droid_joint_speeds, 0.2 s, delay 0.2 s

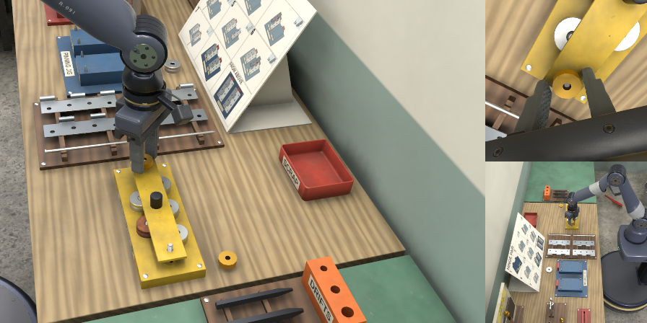R joints 13 41 87 0 52 27, 511 -101 61, 0 0 -100, -64 -77 1, 37. Torso joints 464. Base. Camera 367 -879 719, 30 71 -64, 95 -31 10

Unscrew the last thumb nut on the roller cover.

[-0.01, -0.01, 0.03, -0.01, -0.04, 2.24, 0.66, 0.000, 0.000, 0.000, 0.00]
